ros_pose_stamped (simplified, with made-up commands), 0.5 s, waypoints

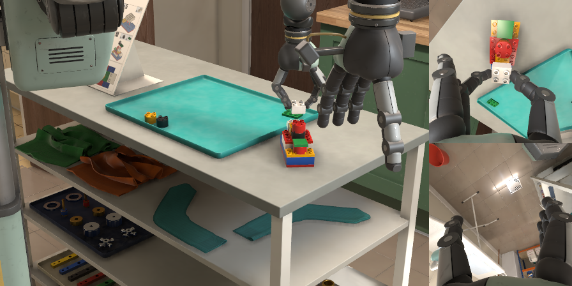R 383 -552 344, 0 0 -100, 0 100 0, 126, tips 0 -75 145, 23 74 147, 0 74 147, -23 74 147. L 586 116 129, 4 -1 -100, -96 27 -4, 26, tips 0 23 145, 23 -84 143, 0 -20 146, -23 -79 145. Base. Camera -42 -1297 702, 26 88 -40, 96 -29 -1
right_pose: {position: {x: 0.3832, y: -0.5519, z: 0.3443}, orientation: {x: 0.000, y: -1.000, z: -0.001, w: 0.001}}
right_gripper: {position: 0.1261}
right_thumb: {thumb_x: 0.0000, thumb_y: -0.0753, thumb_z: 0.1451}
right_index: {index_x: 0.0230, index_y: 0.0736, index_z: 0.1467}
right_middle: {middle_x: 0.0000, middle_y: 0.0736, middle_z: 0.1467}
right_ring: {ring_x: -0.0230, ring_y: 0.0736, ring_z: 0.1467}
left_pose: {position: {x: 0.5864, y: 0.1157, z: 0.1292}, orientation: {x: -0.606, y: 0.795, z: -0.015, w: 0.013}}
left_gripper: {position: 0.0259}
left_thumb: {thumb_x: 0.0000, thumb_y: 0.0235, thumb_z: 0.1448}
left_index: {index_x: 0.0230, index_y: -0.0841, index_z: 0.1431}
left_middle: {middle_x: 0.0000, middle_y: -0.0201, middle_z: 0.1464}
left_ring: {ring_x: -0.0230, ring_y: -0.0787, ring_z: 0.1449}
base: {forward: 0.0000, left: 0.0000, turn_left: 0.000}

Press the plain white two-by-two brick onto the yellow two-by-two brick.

right_pose: {position: {x: 0.3831, y: -0.5512, z: 0.3448}, orientation: {x: 0.000, y: -1.000, z: 0.000, w: 0.001}}
left_pose: {position: {x: 0.5863, y: 0.1129, z: 0.1226}, orientation: {x: -0.606, y: 0.795, z: -0.018, w: 0.012}}
left_gripper: {position: 0.0113}
left_thumb: {thumb_x: 0.0000, thumb_y: 0.0107, thumb_z: 0.1409}
left_index: {index_x: 0.0230, index_y: -0.0886, index_z: 0.1400}
left_middle: {middle_x: 0.0000, middle_y: -0.0019, middle_z: 0.1397}
left_ring: {ring_x: -0.0230, ring_y: -0.0791, ring_z: 0.1447}
base: {forward: -0.0002, left: 0.0002, turn_left: 0.000}
